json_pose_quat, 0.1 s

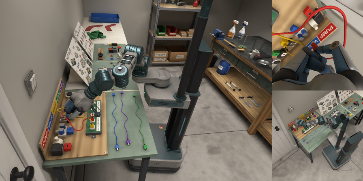R 577 494 214, 67 12 -73, 72 14 68, 0, tips 0 21 129, 9 0 151, 0 -19 96, -10 0 152. Base. Camera 292 1101 834, -4 -80 -59, -100 -1 8
{"arm": {"position": [0.577, 0.494, 0.214], "rotation": [0.237, 0.593, 0.718, 0.277], "gripper": 0.000, "thumb": [0.000, 0.021, 0.129], "index": [0.009, 0.000, 0.151], "middle": [0.000, -0.019, 0.096], "ring": [-0.010, 0.000, 0.152]}, "base": [0.000, 0.000, 0.000]}

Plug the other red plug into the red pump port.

{"arm": {"position": [0.585, 0.528, 0.182], "rotation": [0.240, 0.588, 0.718, 0.285], "thumb": [0.000, 0.028, 0.122], "index": [-0.007, 0.000, 0.140], "middle": [0.000, -0.023, 0.099], "ring": [0.006, 0.000, 0.142]}}
